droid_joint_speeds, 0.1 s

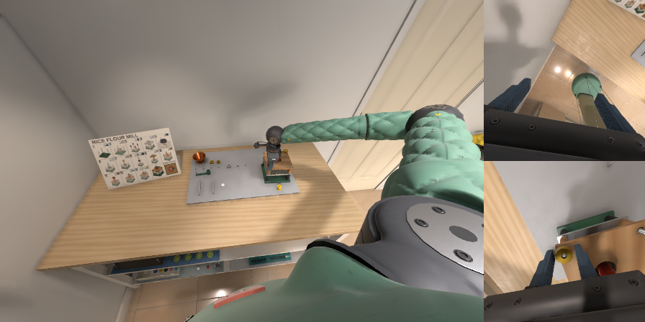R joints 75 73 -100 114 -105 70 160, 621 -452 154, 0 0 -100, 90 -44 0, 35. L joints -2 113 14 112 115 -92 25, 589 556 633, 0 0 -100, 0 -100 0, 110. Torso joints 909. Base. Head -26 45. Camera 134 -36 811, 63 -31 -71, -44 -90 0

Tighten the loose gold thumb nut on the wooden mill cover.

[0.11, 0.01, -0.13, 0.00, 0.04, -0.07, -1.93, 0.69, -0.01, 0.00, 0.00, 0.00, 0.00, 0.00, 0.00, 0.00, 0.001, 0.000, 0.000, 0.00, 0.00, 0.00]
